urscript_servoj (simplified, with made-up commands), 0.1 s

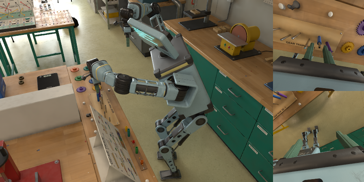R joints 11 135 54 110 -39 97 -129, 355 -246 362, 0 0 -100, 0 -100 0, 110. L joints 130 5 -101 63 -74 87 -105, 586 14 123, 0 0 -100, 31 -95 0, 30. Torso joints 398. Base. Camera 357 1337 1131, -3 -79 -62, -100 5 -1
right: servoj([0.1986, 2.3578, 0.9348, 1.9172, -0.6829, 1.6990, -2.2439])
right: rq_move(0)
left: servoj([2.2685, 0.0929, -1.7567, 1.1034, -1.2999, 1.5272, -1.8406])
left: rq_move(186)
set_torso([0.398])
set_base([0.000, 0.000, 0.0000])

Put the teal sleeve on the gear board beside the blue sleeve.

right: servoj([0.1984, 2.3598, 0.9356, 1.9168, -0.6819, 1.6985, -2.2429])
left: servoj([2.3352, 0.1735, -1.7225, 1.2036, -1.2700, 1.5820, -1.8150])
set_base([0.000, 0.000, 0.0001])
